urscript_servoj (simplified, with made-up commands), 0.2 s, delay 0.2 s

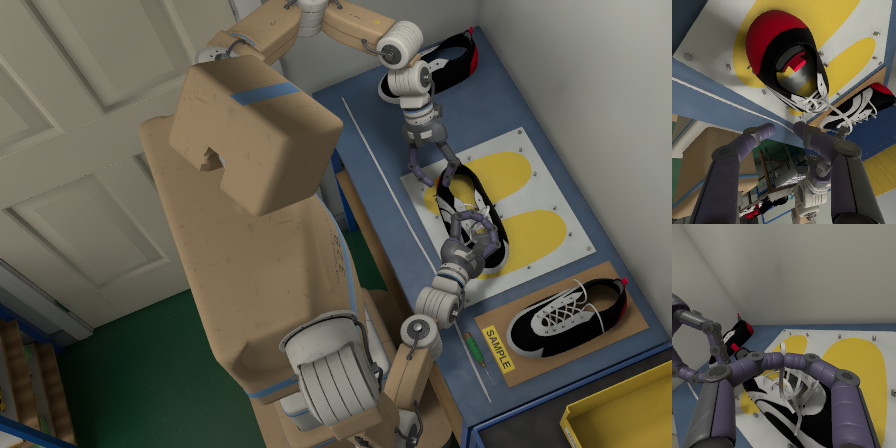R joints 4 11 -52 88 8 -5 128, 413 29 131, 73 65 -21, 52 -73 -44, 0, tips 0 -7 130, 0 6 131. L joints 60 42 -80 95 -56 2 -86, 363 145 127, -2 -57 -82, 76 -54 35, 20, tips 0 19 146, 0 -18 146. Torso joints 621. Base. Camera 51 -580 1660, 5 43 -90, 92 -37 -12
right: servoj([0.0749, 0.1965, -0.9008, 1.5283, 0.1401, -0.0816, 2.2322])
right: rq_move(255)
right: set_thumb([0.000, -0.007, 0.130])
right: set_index([0.000, 0.006, 0.131])
left: servoj([1.0489, 0.7386, -1.3939, 1.6623, -0.9792, 0.0408, -1.5006])
left: rq_move(215)
left: set_thumb([0.000, 0.019, 0.146])
left: set_index([0.000, -0.018, 0.146])
set_torso([0.621])
set_base([0.000, 0.000, 0.0000])

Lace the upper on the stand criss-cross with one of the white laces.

right: servoj([0.0953, 0.1346, -0.8615, 1.4771, 0.0938, -0.0591, 2.3481])
right: set_thumb([0.000, -0.002, 0.127])
right: set_index([0.000, -0.002, 0.125])
left: set_thumb([0.000, 0.018, 0.146])
left: set_index([0.000, -0.017, 0.147])
set_base([0.000, 0.000, -0.0001])
